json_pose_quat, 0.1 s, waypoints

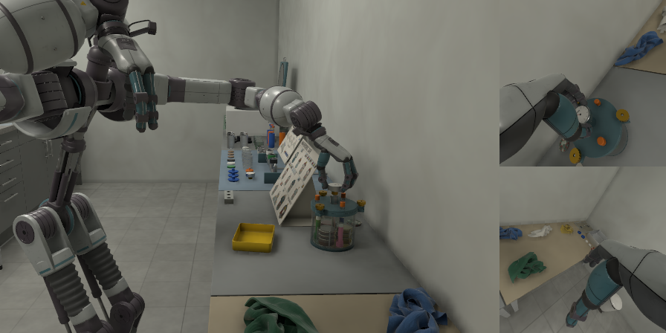R 460 -386 1298, -1 1 -100, 75 -66 -1, 119, tips 21 -14 152, 30 130 154, 6 130 155. L 801 254 1010, 0 1 -100, -99 11 0, 43, tips 22 -28 153, 34 -90 155, 9 -93 154. Base. Camera 953 -1176 1417, -29 93 -24, 95 30 1
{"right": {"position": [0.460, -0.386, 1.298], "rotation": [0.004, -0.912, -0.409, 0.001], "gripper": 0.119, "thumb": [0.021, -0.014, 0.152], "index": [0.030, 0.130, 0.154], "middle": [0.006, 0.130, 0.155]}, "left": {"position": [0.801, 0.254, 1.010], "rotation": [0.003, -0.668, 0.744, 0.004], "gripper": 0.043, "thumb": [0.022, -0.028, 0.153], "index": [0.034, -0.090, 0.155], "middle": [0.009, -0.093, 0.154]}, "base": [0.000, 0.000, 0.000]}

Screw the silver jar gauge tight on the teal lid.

{"right": {"position": [0.460, -0.387, 1.298], "rotation": [0.004, -0.912, -0.410, 0.001]}, "left": {"position": [0.802, 0.254, 1.011], "rotation": [-0.001, -0.749, 0.662, -0.002], "gripper": 0.044, "thumb": [0.023, -0.028, 0.153], "index": [0.034, -0.092, 0.155], "middle": [0.009, -0.093, 0.156]}, "base": [0.000, -0.001, 0.001]}
